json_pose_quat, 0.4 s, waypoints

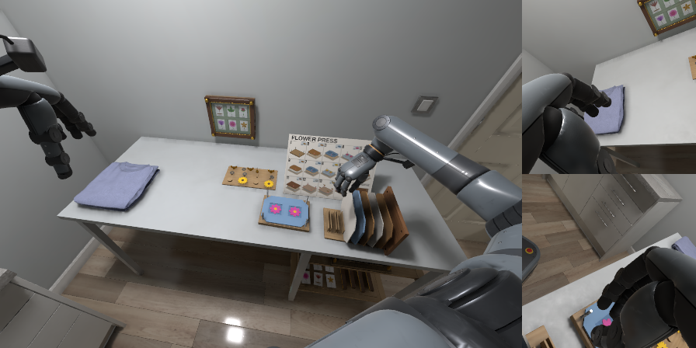R 443 -484 258, 0 0 -100, 7 100 0, 17, tips 17 29 124, 25 63 125, 6 62 125, -13 40 66. L 497 162 577, 0 0 -100, -100 0 0, 96, tips 17 13 122, 29 -106 123, 6 -107 125, -18 -107 121. Base. Head -22 43. Camera 127 -31 774, 67 -27 -69, -37 -93 0
{"right": {"position": [0.443, -0.484, 0.258], "rotation": [0.002, -0.034, -0.999, 0.001], "gripper": 0.017, "thumb": [0.017, 0.029, 0.124], "index": [0.025, 0.063, 0.125], "middle": [0.006, 0.062, 0.125], "ring": [-0.013, 0.040, 0.066]}, "left": {"position": [0.497, 0.162, 0.577], "rotation": [0.000, 0.707, -0.707, 0.000], "gripper": 0.096, "thumb": [0.017, 0.013, 0.122], "index": [0.029, -0.106, 0.123], "middle": [0.006, -0.107, 0.125], "ring": [-0.018, -0.107, 0.121]}, "base": [0.000, 0.000, 0.000], "head": [-0.382, 0.757]}

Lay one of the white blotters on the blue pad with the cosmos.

{"right": {"position": [0.441, -0.544, 0.199], "rotation": [0.001, -0.269, -0.963, 0.006], "gripper": 0.012, "thumb": [0.017, 0.032, 0.124], "index": [0.025, 0.061, 0.125], "middle": [0.006, 0.062, 0.124], "ring": [-0.013, 0.040, 0.067]}}
